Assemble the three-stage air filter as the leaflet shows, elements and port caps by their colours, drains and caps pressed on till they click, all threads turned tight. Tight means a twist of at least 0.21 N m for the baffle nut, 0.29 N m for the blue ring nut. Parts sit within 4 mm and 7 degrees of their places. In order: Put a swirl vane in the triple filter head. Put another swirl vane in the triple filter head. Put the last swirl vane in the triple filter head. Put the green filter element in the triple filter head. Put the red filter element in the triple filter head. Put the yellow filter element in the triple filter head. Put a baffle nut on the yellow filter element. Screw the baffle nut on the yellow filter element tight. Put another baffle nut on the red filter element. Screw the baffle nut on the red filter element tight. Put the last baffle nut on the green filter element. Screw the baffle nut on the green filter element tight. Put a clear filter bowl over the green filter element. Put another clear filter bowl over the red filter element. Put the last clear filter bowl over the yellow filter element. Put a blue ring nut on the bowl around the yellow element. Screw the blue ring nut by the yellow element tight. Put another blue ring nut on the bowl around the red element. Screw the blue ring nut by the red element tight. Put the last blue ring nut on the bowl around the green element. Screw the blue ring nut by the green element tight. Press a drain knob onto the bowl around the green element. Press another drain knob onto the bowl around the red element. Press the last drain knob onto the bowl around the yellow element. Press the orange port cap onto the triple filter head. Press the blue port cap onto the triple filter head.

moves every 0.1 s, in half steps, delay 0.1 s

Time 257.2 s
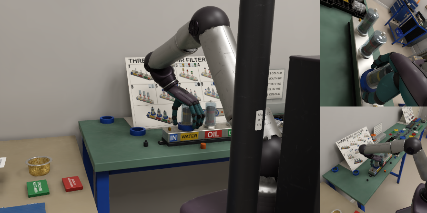C513 R527589549500600501596500471069t515504624i522587625m505589625r488584622l473585609e533505478

Ri499499500l500502500
Rt500503500l499502500
R504498499m499499500
R506498501l500501500
hold
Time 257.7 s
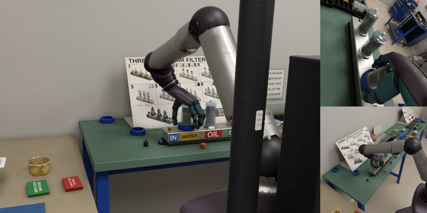C513 R527588549500600501596500471065t515507624i521587625m504587626r488587621l472589609e533505478

hold
hold
hold
R502482499
R502464499
R502430499
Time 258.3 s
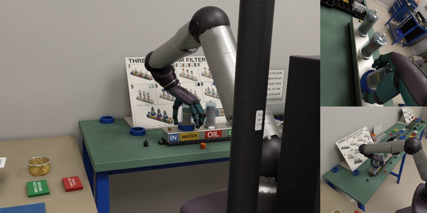C513 R527586549500600501596500471065t515507624i521587625m504587626r488587621l473589609e533505478

R502402499
R494376502
R481368507500496500500m500501499
R452396520500476500500
R423438532498454501500t500499500i500501500m500501500r500501500l500501500
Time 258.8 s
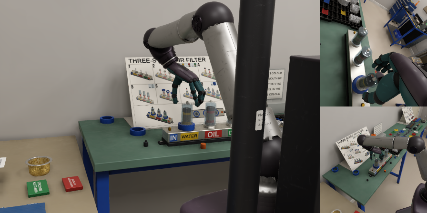C513 R524565551500600501596500474065t515507624i521587625m504587625r488587621l473589609e534503475

R395486544498438501500
R378520551500434500500
R369546556500436500500t500499500
R369562556500438500500t500498500i500501500m500501500r500501500l500502499
R375578554500436500500
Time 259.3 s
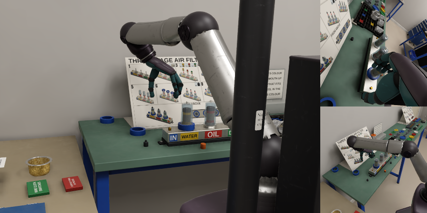C513 R501567561500600500599500516067t515506624i521588625m504588625r488588621l473589609e524511481

R387592550500434500500t500499500e456554531
R411600539500448500500
R437604526501464502500
R465590514
R484570505
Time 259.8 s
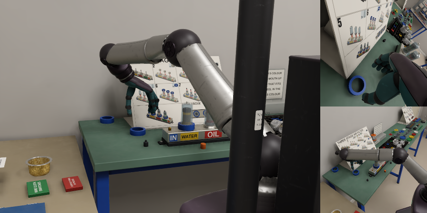C513 R484586569500600499588500547069t515505624i521588625m504589625r488589621l473587610e516521486

R496542501
hold
hold
hold
hold
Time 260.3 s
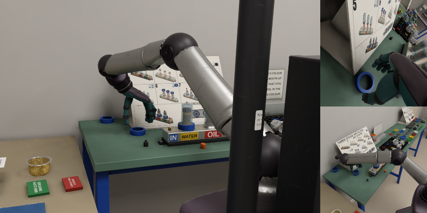C513 R483592569500600500588500548069t515505624i521588625m504589625r488589621l473587610e516522487

R503510500t500501500i500499500m500499500l499503499
R503520500i500498500m501500500r500498500l499501500
R503534500t500507500i500495500m500498499
R503540500t500501500i500499500m501500500r500497500
R503538498t500507500i500496500m500497500
R503530498i500494500m500495500r500495500l500498500
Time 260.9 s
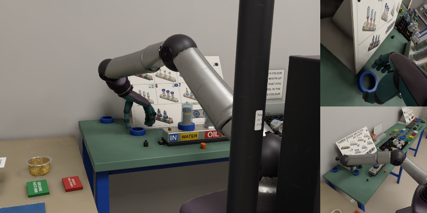C513 R483597569500600500588500548063t515509624i521585625m504587625r488586621l472588610e515523487

R503516498500502500500i500494500r500495500
R503508500500504500500t500504500i500495500m500495500r500495500l500498499
R502502499500506500500t500499500i500501500m500495500r500495500l500497499
R502500499500506500500i500501500m500495500r500495500l500496500
Rt501504500i500497500m499500500r500496500l500493500
